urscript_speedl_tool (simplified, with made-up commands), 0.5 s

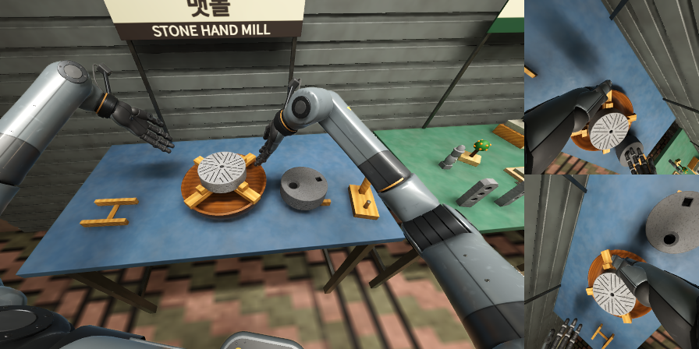R -51 324 477, -95 22 23, 27 93 24, 26, tips 58 103 74, 33 142 97, 6 150 105, -21 138 103. L -279 308 521, 97 20 12, 22 -94 -26, 23, tips 58 -103 74, 33 -141 99, 6 -144 110, -21 -138 105. Base. Camera 1375, 0 71 70, 100 0 0

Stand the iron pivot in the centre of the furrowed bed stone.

right: speedl(in_tool([0.013, -0.032, -0.016, 0.00, 0.00, 0.00]), a=5)
right: rq_move(181)
right: set_thumb([0.000, 0.000, 0.000])
right: set_index([0.000, 0.000, 0.000])
right: set_middle([0.000, 0.002, -0.002])
right: set_ring([-0.001, 0.003, -0.003])
left: speedl(in_tool([0.043, 0.032, -0.055, 0.00, 0.00, 0.01]), a=5)
left: rq_move(182)
left: set_thumb([0.000, 0.000, 0.000])
left: set_index([0.000, 0.000, 0.000])
left: set_middle([0.000, -0.010, -0.009])
left: set_ring([-0.001, -0.009, -0.011])
set_base([0.000, 0.000, 0.000])
